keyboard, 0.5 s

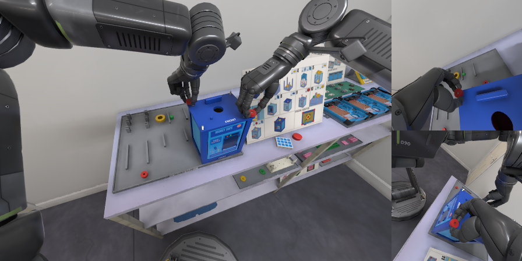R 159 250 308, 2 100 0, -97 2 -26, 19, tips 14 30 124, 23 64 125, 6 63 125, -10 40 66, -21 39 59. L -29 255 380, 2 100 0, 57 -1 -82, 17, tips 15 -30 124, 24 -63 125, 6 -62 124, -10 -41 65, -21 -39 59. Base. Head 12 38. Camera 471, -2 73 68, 100 3 0

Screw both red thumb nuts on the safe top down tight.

R> i1 e55 x18 thumb 3 21 -11 index -2 -12 -5 middle -1 -11 -5 ring 0 0 -4 little 1 1 -3 L> s1 i1 e55 x17 thumb 2 -15 -7 index -2 9 -4 middle -1 8 -3 ring 0 0 -4 little 1 0 -3
